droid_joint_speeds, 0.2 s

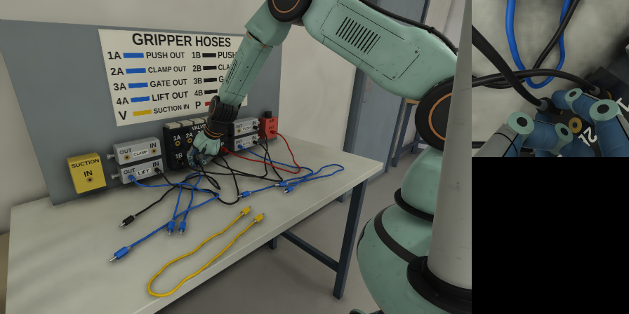R joints -10 44 94 30 4 -35, 636 127 50, 50 14 -86, 83 20 52, 20, tips 0 28 100, 10 4 147, -16 1 145. Torso joints 281. Base. Camera -102 539 413, 72 -58 -37, -63 -78 -1

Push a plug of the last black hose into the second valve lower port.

[0.00, 0.00, 0.00, 0.00, 0.00, 0.00, 0.96, 0.000, 0.000, 0.000, 0.000, 0.000, 0.000, 0.000, 0.000, 0.000, 0.000, 0.000, 0.000, 0.00]
